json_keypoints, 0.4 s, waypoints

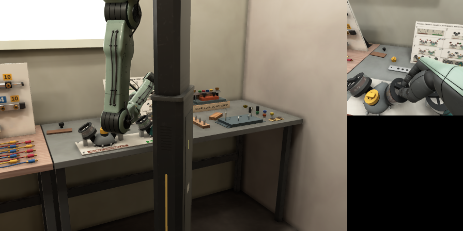R 213 -260 117, 39 33 -86, 52 -85 -9, 0, tips 20 41 149, 22 67 151, 8 54 75, -13 52 68. Base. Camera -397 1180 568, 22 -94 -27, -97 -23 0
{"arm": {"points": [166.7, -298.9, 220.4, 208.0, -251.2, 117.9, 218.5, -268.2, 116.1], "thumb": [19.9, 41.4, 148.7], "index": [21.6, 67.3, 151.0], "middle": [8.2, 53.6, 75.2], "ring": [-13.5, 51.6, 67.7]}, "base": [0.0, 0.0, 0.000]}

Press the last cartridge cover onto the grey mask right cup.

{"arm": {"points": [172.5, -293.8, 207.0, 213.8, -246.3, 104.4, 224.2, -263.2, 102.6], "thumb": [21.4, 51.2, 145.9], "index": [23.7, 56.2, 147.3], "middle": [8.2, 53.7, 75.1], "ring": [-13.4, 50.8, 67.4]}, "base": [0.2, 0.0, 0.000]}
